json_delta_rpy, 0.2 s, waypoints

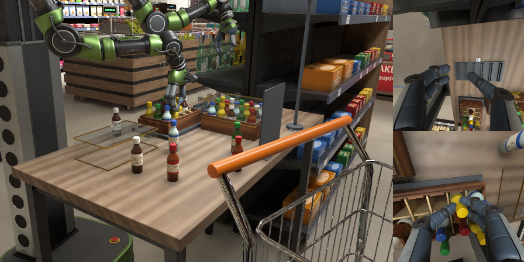R 458 129 937, -3 -18 -98, -18 -97 18, 5, tips 0 -11 144, 12 10 146, -12 12 146. L 483 618 1101, -15 5 -99, 93 -34 -16, 32, tips 0 26 145, 12 -24 147, -12 -24 147. Base. Camera 1004 -1033 1283, -35 88 -32, 93 37 3

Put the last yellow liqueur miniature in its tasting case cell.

{"right": {"position": {"x": 0.3, "y": -0.4, "z": -1.8}, "grip": 0.00, "thumb": {"thumb_x": 0.0, "thumb_y": 8.0, "thumb_z": -3.0}, "index": {"index_x": 0.0, "index_y": -6.0, "index_z": -3.0}, "middle": {"middle_x": 0.0, "middle_y": -9.0, "middle_z": -4.0}}, "left": {"position": {"x": 0.1, "y": -0.1, "z": 0.0}, "thumb": {"thumb_x": 0.0, "thumb_y": 0.3, "thumb_z": -0.5}, "index": {"index_x": 0.0, "index_y": -0.7, "index_z": -0.1}, "middle": {"middle_x": 0.0, "middle_y": 0.4, "middle_z": 0.0}}, "base": {"forward": 0.0, "left": 0.1, "turn_left": 0.0}}
